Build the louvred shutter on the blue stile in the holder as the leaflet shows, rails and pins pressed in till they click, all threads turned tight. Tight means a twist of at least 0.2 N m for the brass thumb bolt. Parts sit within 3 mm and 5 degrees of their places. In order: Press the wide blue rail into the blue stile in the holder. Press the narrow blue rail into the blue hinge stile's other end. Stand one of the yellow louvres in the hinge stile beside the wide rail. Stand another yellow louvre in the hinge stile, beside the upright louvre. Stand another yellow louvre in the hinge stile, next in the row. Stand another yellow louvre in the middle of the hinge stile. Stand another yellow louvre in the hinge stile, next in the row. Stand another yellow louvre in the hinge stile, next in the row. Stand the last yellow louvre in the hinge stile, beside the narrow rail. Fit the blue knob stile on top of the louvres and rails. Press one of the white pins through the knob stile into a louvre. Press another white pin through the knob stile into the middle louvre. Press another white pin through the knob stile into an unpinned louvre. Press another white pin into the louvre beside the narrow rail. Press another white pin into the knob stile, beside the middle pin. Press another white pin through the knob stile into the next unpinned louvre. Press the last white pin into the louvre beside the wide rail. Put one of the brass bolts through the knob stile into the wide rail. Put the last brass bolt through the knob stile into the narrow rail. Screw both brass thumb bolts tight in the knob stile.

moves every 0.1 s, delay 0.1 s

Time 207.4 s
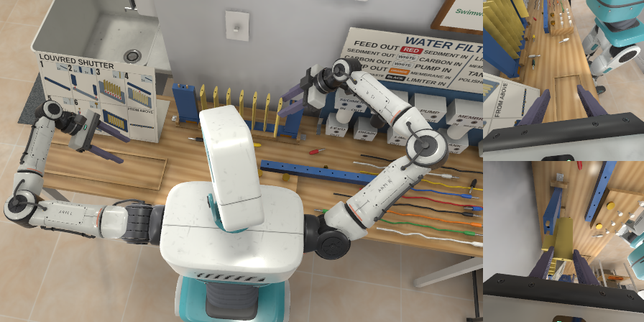C565 R535772426443582508485500401049e609708357 L404802398566575490485500401070e361750330

R506513521
R503507511
hold
hold
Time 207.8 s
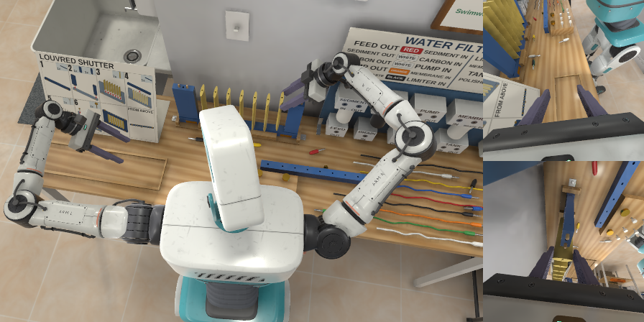C565 R537777434443582509485500401049e607710361 L404802398566575490485500401070e361750330

hold
hold
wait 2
R500499500498500496500
R501499499497500491500
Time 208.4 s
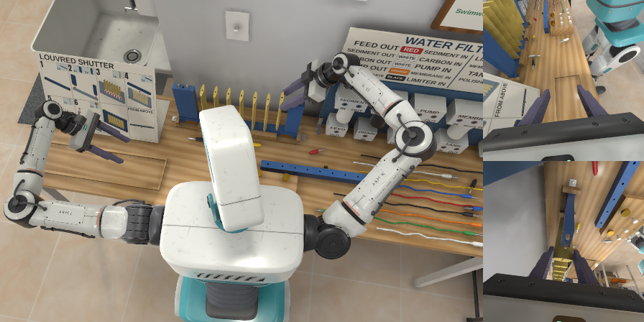C565 R537777434444582509484500401049e606709362 L404802398566575490485500401070e361750330

R501499499497500488500
R501500499497500488500e487498510
R501499499497499489500e495511512
R502500500497500491500e499516512
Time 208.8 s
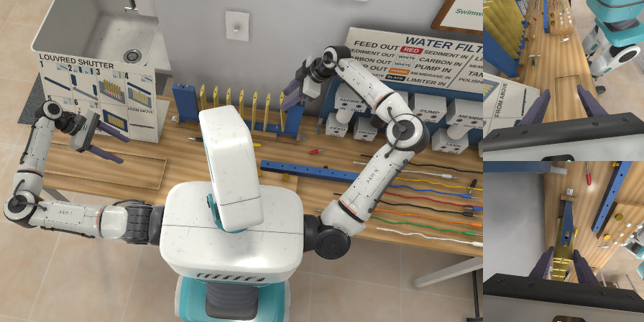C565 R537776433458591505484498401049e601708365 L404802398566575490485500401070e361751330

R501500500498500495500
hold
R500500499500500499500
hold
